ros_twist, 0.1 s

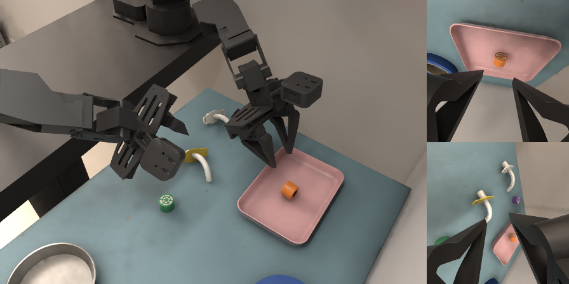R 421 55 919, 22 67 -70, 12 70 71, 34. L 581 135 913, 53 -9 -84, 16 99 0, 44. Camera 716 -282 1391, -38 57 -73, 83 56 1

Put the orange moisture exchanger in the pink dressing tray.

finished: true
